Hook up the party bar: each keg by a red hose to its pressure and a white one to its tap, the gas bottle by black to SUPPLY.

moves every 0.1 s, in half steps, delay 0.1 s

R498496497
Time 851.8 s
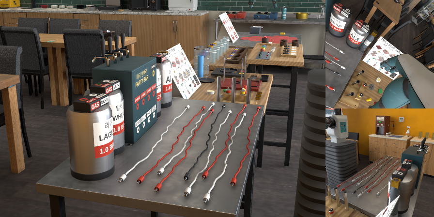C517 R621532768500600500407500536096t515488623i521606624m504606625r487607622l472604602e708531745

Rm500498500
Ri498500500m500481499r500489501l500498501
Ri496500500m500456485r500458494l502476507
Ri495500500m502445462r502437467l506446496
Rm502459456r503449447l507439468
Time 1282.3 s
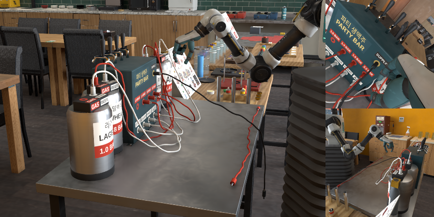C517 R520585693483599502401483503015t515526624i515567625m506544574r490540566l478539559e611597700

B474535487
B470540485
B468543484
B466546483
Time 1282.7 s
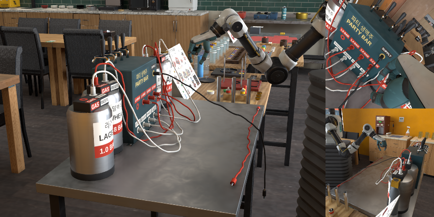C517 R539584686483598503402483507015t515526624i515567625m506544574r490540566l478539559e630597690

B466546483
B467545483
B469542484
B472538485
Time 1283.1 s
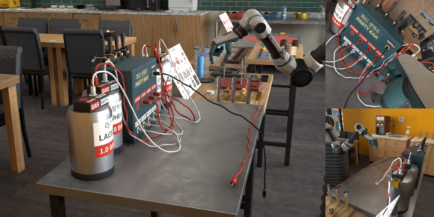C517 R561584677483598503402483512015t515526624i515567625m506544574r490540566l478539559e651597677

B476533487
B480527490
B486519493
B492511496
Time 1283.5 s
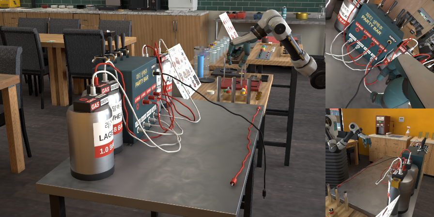C517 R575584671483598504403482516015t515526624i515567625m506544574r490540566l478539559e664597669

hold
hold
hold
hold
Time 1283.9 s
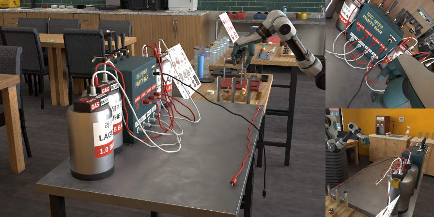C517 R576585671483598504403483516015t515526624i515567625m506544574r490540566l478539559e665597668

hold
hold
hold
hold
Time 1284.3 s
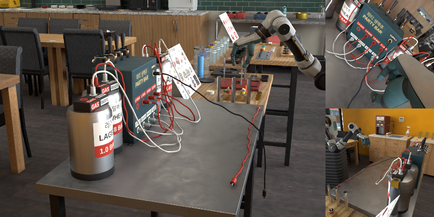C517 R577584670483598504403483516015t515526624i515567625m506544574r490540566l478539559e665597668

hold
R506510498494508499500
R513526498488518496500
R522548500481528493500
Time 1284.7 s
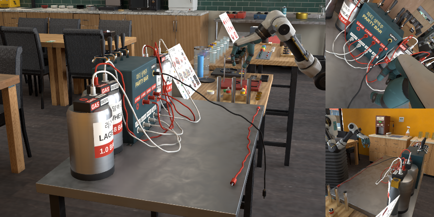C517 R577587670484599502403484521015t515526624i515567625m506544574r490540566l478539559e667598667

R528564503476538490500
R531572503473544489500
R531576503472546490500
R532576500472548490500
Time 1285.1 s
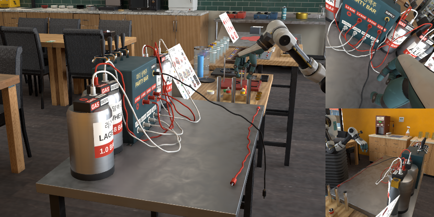C517 R583601671489599487413497549015t515526624i515567625m506544574r490540566l478539559e675603668

R534576501474548491500
R534574501477548491500
R533574502476550492500
R532570500476550492500
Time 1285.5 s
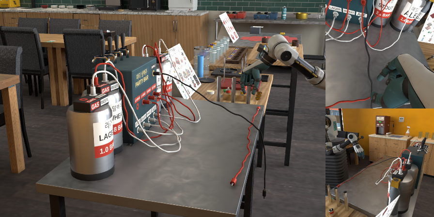C517 R590618671488595472436514576015t515526624i515567625m506544574r490540566l478539559e684607666

R531570499477550494500
R528566498478550493500
R522560497479550495500
R514548496480548499500
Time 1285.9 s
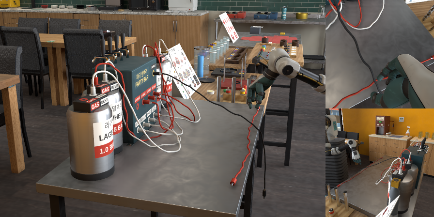C517 R595633671480590462469531590015t515526624i515567625m506544574r490540566l478539559e690610664

R507538496482544502500
R499522496487532502500
R498510497491520501500
R498502497497510502500
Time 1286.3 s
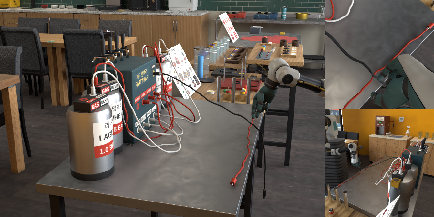C517 R596641670468585458494542591015t515526624i515567625m506544574r490540566l478539559e691611662

hold
R501496497500500500500
hold
R501498502
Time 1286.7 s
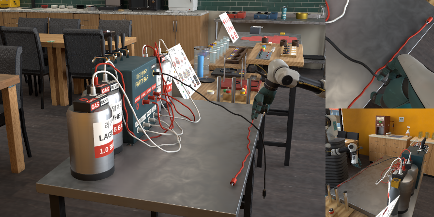C517 R595641670467585458497543590015t515526624i515567625m506544574r490540566l478539559e691611662

R502508518502496506500
R500520532503492512500
R493526529503492512500
R487526516502494511500
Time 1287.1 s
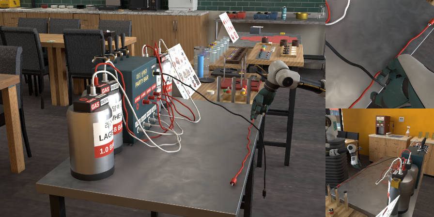C517 R595644674464583458491541591015t515526624i515567625m506544574r490540566l478539559e695610667

R485518503
R487512495
R493504493
hold
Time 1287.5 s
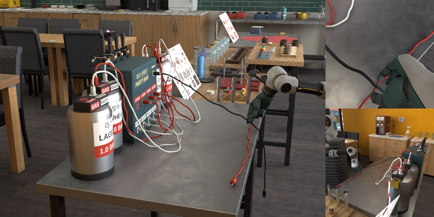C517 R592649675462582458488541591015t515526624i515567625m506544574r490540566l478539559e694611666

hold
Rt501506500i500497500
hold
Rt500505500i500496500
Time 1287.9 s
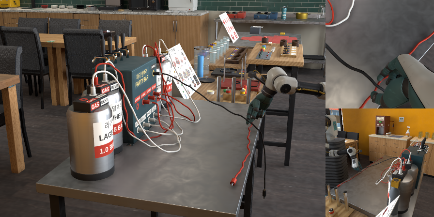C517 R592649675462582458488540591010t515530624i515566625m506544574r490540566l478539559e694611665

Rt500504500i500496500
Rt500504500
Rt500504500i500496500
Rt500504500i501496500
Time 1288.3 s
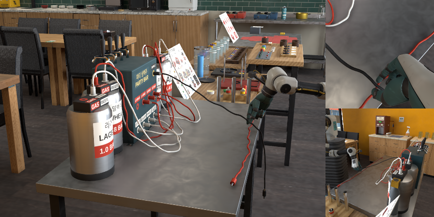C517 R592649675462582458488540591003t515535624i515561625m506544574r490540566l478539559e694611665

Rt500504500i501496500
Rt500504500i501496500
Rt500505500i500496500
Rt500505500i500496500
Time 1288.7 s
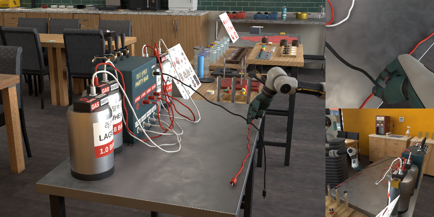C517 R592649675462582458488540591000t515538625i516557626m506544574r490540566l478539559e694611665

Rt500507500i500495500
Rt500508499i501494499
Rt500508499i501492499
Rt500508497i501492498
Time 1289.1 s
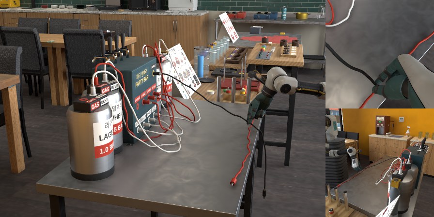C517 R592649675462582458488540591000t515539626i516557627m506544574r490540566l478539559e694611665

Rt501516495i502484495m500500498r500501498l501500498
Rt502523492i504478492m500500497r500500497
Rm500500497r500500497l501500497
Rm500500497r500500497
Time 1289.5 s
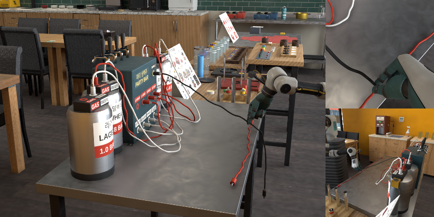C517 R592649675462582458488540591000t515539626i516556627m506544571r490540563l479539557e694611665

R502488499t502523492m500500497r500500497l501500498
R504476499m500500497r500500497l500500498
R506464501m500500497r500500497l500500498
R508458502m500500497l500500498
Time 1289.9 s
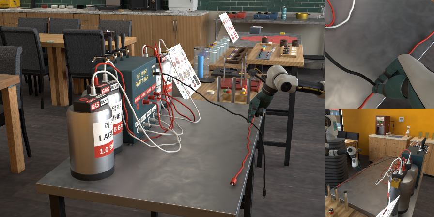C517 R592645675462582458488540591000t515539626i516556627m506544568r490540560l479539554e694610667

R506470501m500500497r500501497l500501498
R503488498i504479492m500500497l500501498
R501496497m500500497
Rm500501498r500501499l500501499
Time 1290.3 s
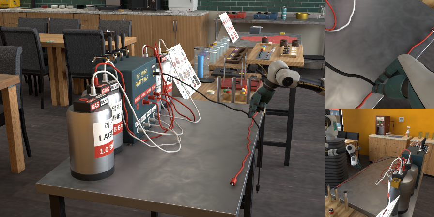C517 R593641675462582458488540591000t515540626i516556627m506544564r490541557l478540552e694610669

Rl500501499
Rr500501499
Rr499501499
R500498500
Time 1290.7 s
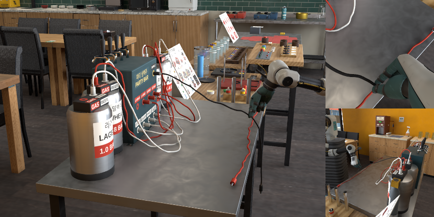C517 R593641675462582458488540591000t515540626i516556627m506545563r490542556l478541551e694610668

Rr499502499
hold
Rr500501500
hold
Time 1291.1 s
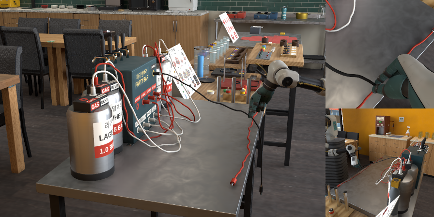C517 R593641675462582458488540591000t515540626i516556627m506545563r489543556l478542551e694610669

hold
hold
hold
hold
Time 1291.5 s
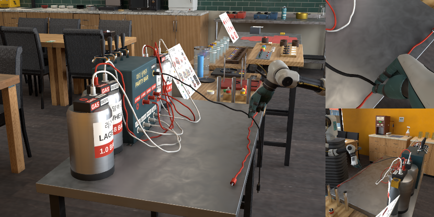C517 R593641675462582458488540591000t515540626i516556627m506545563r490543556l478542551e694610669

hold
hold
hold
hold
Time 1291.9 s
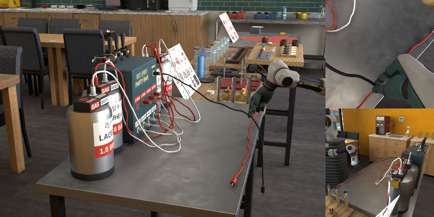C517 R593641675462582458488540591000t515540626i516556627m506545563r490543556l478542551e694610669

hold
hold
hold
hold
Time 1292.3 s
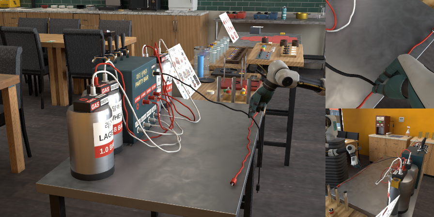C517 R593641675462582458488540591000t515540626i516556627m506545563r490543556l478542551e694610669

hold
hold
hold
hold
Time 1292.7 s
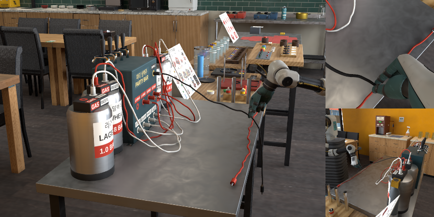C517 R593641675462582458488540591000t515540626i516556627m506545563r490543556l478542551e694610669

hold
hold
hold
hold
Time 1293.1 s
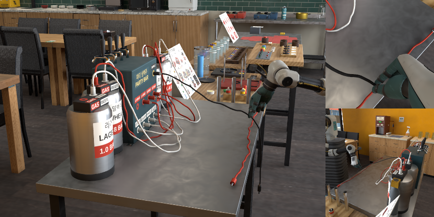C517 R593641675462582458488540591000t515540626i516556627m506545563r490543556l478542551e694610669

hold
hold
hold
hold
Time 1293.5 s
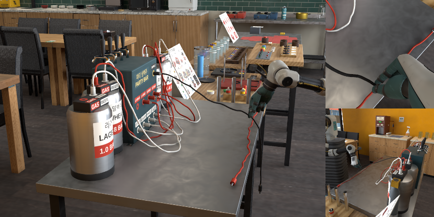C517 R593641675462582458488540591000t515540626i516556627m506545563r490543556l478542551e694610669

hold
hold
hold
hold
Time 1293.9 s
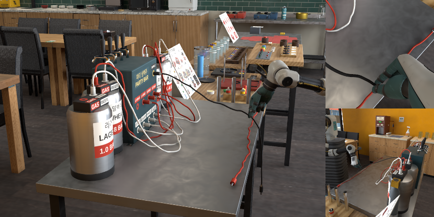C517 R593641675462582458488540591000t515540626i516556627m506545563r490543556l478542551e694610669

hold
hold
hold
hold
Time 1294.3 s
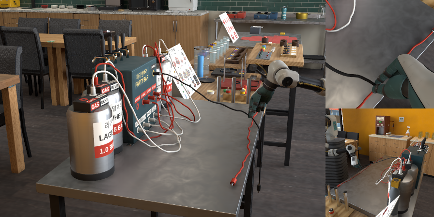C517 R593641675462582458488540591000t515540626i516556627m506545563r490543556l478542551e694610669

hold
hold
hold
hold
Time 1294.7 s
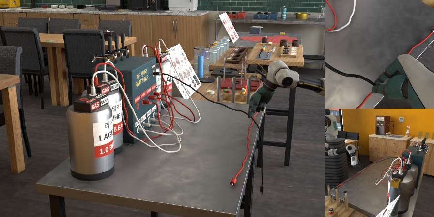C517 R593641675462582458488540591000t515540626i516556627m506545563r490543556l478542551e694610669

hold
hold
hold
hold
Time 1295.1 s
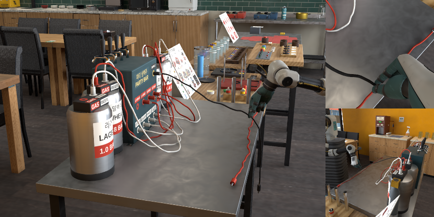C517 R593641675462582458488540591000t515540626i516556627m506545563r490543556l478542551e694610669

hold
hold
hold
hold
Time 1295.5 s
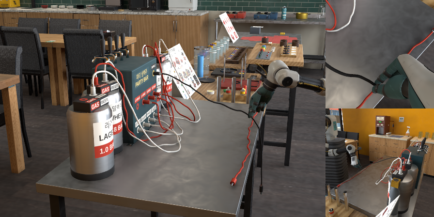C517 R593641675462582458488540591000t515540626i516556627m506545563r490543556l478542551e694610669

hold
hold
hold
hold
